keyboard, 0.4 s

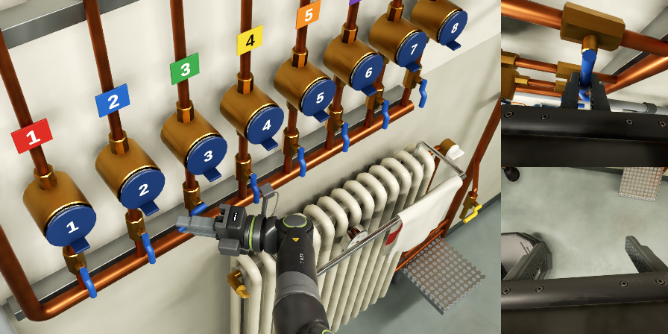R 910 1339 702, -43 87 23, 59 8 80, 110. L -101 932 659, -97 11 20, 14 98 14, 13. Camera 2283, 2 76 65, 100 -2 0

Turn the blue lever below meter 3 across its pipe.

L> d1 r13 w1 k8 j10 x13
